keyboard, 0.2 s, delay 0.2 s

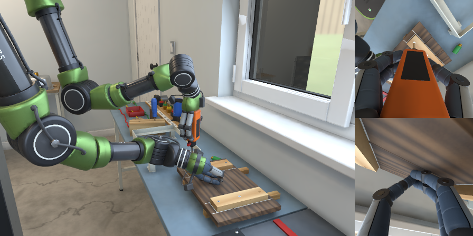R 135 453 733, 68 65 33, -67 38 63, 0, tips 0 -5 144, 12 3 144, -12 5 146. L 50 321 806, 0 100 0, 50 0 87, 35, tips 0 27 144, 12 -26 146, -12 -26 146. Base. Camera 511, 0 31 95, 100 0 0

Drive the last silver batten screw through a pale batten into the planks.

L> a3 r8 w33 q2 l1 x15
